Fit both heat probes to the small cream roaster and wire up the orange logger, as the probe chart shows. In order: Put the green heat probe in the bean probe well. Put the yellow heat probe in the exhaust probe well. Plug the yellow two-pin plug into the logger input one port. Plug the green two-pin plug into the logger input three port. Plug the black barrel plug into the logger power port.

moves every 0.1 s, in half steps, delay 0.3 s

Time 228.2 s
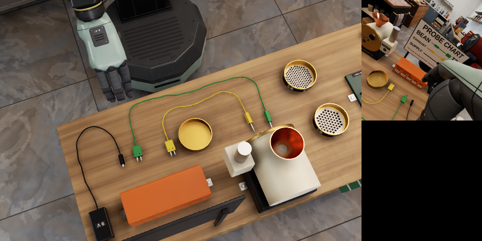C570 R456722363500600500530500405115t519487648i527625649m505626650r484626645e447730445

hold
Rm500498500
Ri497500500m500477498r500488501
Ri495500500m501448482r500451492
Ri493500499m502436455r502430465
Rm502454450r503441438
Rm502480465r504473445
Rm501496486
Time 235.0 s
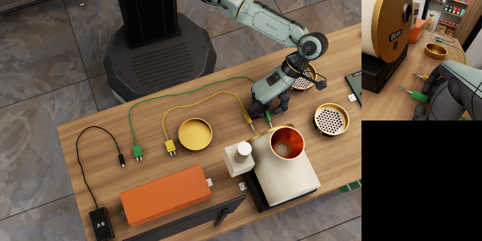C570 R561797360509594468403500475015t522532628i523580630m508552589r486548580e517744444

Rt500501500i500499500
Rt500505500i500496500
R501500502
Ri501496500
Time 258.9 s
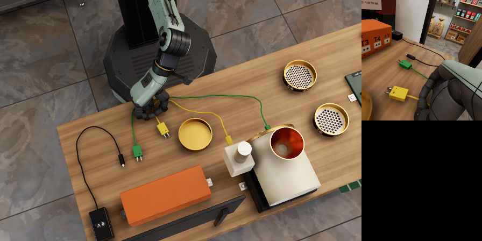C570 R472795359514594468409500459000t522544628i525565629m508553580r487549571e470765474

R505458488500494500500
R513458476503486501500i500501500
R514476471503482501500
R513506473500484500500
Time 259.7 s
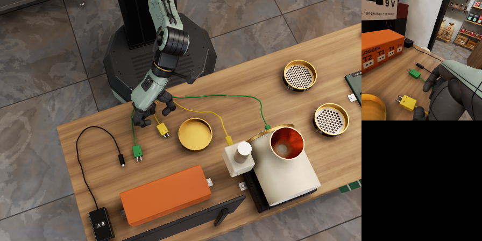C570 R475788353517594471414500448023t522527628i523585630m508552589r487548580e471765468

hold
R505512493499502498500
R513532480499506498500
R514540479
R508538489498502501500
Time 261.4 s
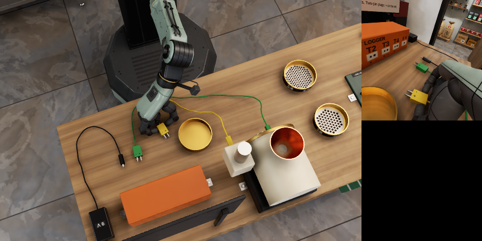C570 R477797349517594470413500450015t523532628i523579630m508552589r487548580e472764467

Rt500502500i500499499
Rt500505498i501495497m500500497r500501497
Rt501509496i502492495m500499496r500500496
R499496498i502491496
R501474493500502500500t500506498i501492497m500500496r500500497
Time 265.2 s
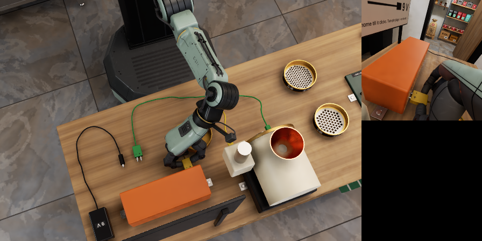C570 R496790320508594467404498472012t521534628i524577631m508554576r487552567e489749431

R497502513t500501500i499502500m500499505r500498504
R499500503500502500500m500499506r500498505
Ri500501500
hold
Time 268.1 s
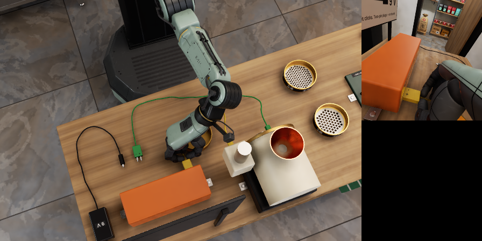C570 R496791323506594466402500482000t520545628i524568630m508553590r487548580e489748430

R493458513500492500500t506480502i499509499
R478464513503484501500t501488499i500505499
R462478514502480499500t497499498
R437488518500494500500t496504499i500501500
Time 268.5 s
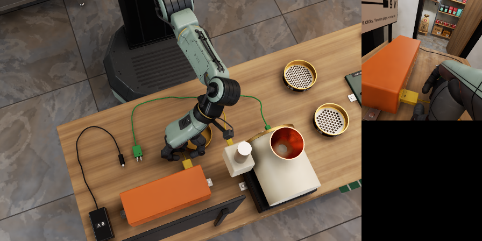C570 R496787324507594466402500480019t525530630i523583631m508553590r487548580e489750432

R418496523500510500500
R411500527500516500500
R411502527500518500500t499501500
R412506526500518500500
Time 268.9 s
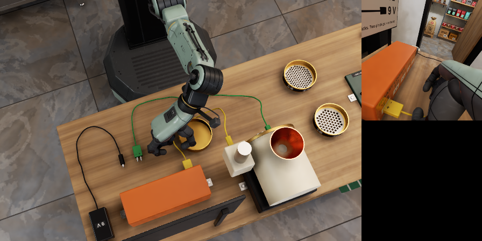C570 R485783328509594467404500473025t523525629i523586630m508553590r487548580e483754437

R420510524501516502500
R442522518499512503500
R465530511499508503500
R485520505
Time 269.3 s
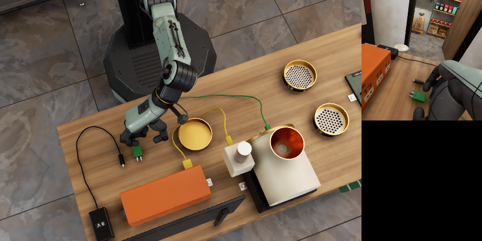C570 R465784334506594466401501485024t522527629i523586630m508553590r487548580e476757442

R496504500500502500500
R500500500
hold
R501504497
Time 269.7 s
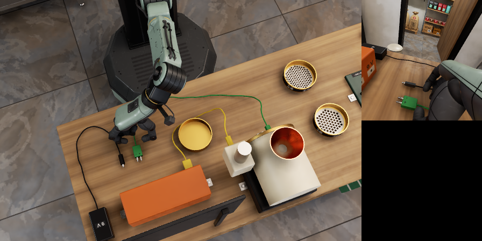C570 R458788336503594466401500490023t522527629i523586630m508553590r487548580e474758445

R503522483501502502500
R505536473501504502500
R503538479
R501532493
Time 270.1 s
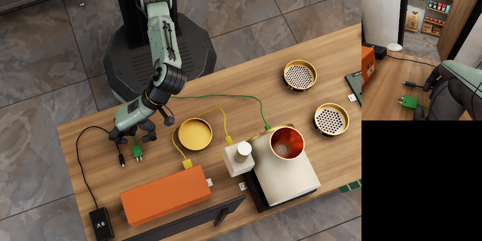C570 R458789335503594466400500491024t522527629i523586630m508553590r487548580e474758445

R500516500
hold
hold
hold
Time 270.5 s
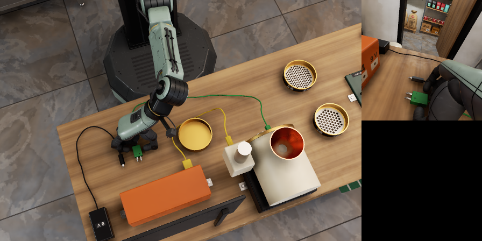C570 R459797332502594466400499492023t522527628i523586630m508553590r487548580e474757442

Rt500502500i500498500
Rt500505500i500495500
hold
Ri501495500
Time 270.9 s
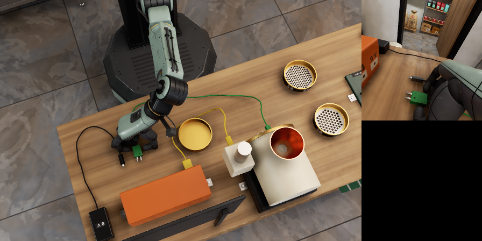C570 R459797332502594466400500492023t522527629i523586630m508553590r487548580e474757442

Ri501495500
Rt500502500i501495500
Rt499502500i500495500
Rt499503500i500495500
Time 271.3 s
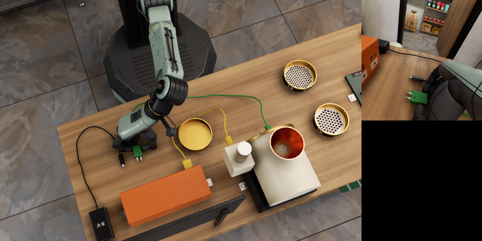C570 R459797332502594466400500492015t523531628i523579630m508553590r487548580e474757442

Rt499504500i500495500
Rt500501499i500499499m500500499
Rt501505498i501496497m500500497r500500497
Rt501509497i502492496m500499496r500500496
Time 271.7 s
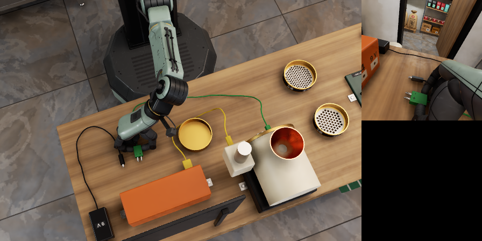C570 R459797332502594466400500492011t522533629i524574631m508552590r487548580e474757442

R502496499t500506498i501494497m500500496
R505478497500496500500t499502499i500496498m500500496r500500496
R513460494499492498500t499501499m500500496
R527460487499482498500m500500496r500500497
R539470480500472500500m500500496r500501497
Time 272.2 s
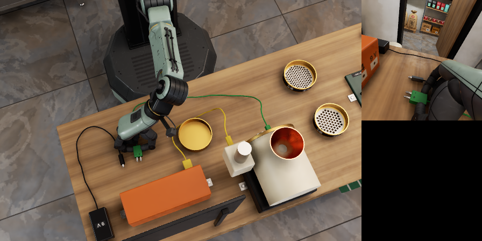C570 R459797332502594466400499492009t523535628i524575630m508552586r487549576e474757442

R546488480500470500500
R544502476498476501500m500500496r500501497
R530510471499486503500t500502499i501495498r500501497
R518510469t500501499i501496498m500501497r500501497
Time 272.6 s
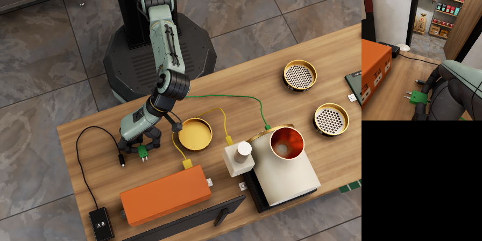C570 R464789329507594467402500479010t523535628i524575630m508552581r487549572e475756441

R510506479t500502499i501495498r500501498
Rt500503498i501494497m500501499r500501499
Rt500502499i501495498
R499500503497500499500t499501499
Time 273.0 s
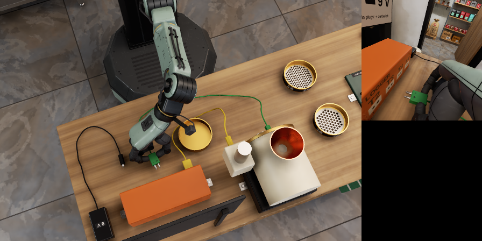C570 R472791323510594468405499467010t523535628i524575630m508553577r487550569e477755438

hold
hold
hold
R504498487501508502500t500502499
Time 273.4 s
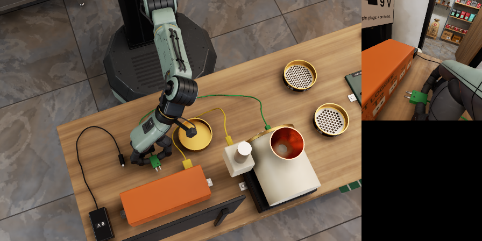C570 R472791322510594467405499467010t523535628i524575630m508554576r487551568e477755438

R508498476501514502500t500503499i501494497
R512498470500512500500t500504498i501493497
R510500471500508500500t500506498i501491496
R508498476t500504498i501493497
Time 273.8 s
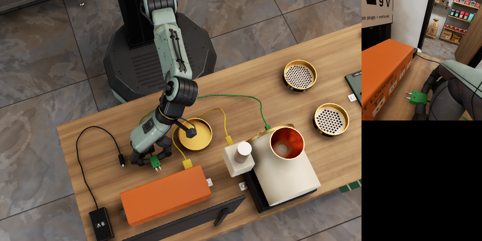C570 R472791321509594467405498470010t523535628i524575630m508554576r487551568e478754436

R508498480498502501500t500503498
R509500482498504501500
R510498479500506500500
R508498485t500504498i501492496
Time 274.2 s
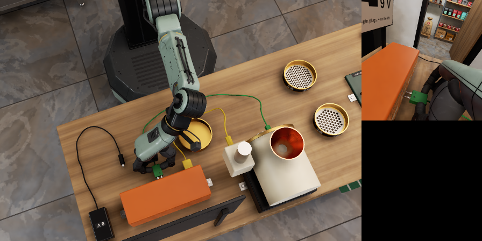C570 R475791315506594466403498476010t523536628i524575630m508554576r487551568e480749429

Rt501506498i502490496
Rt502507497i502489494
Rt502509497i502487494
Rt502507498i502490495
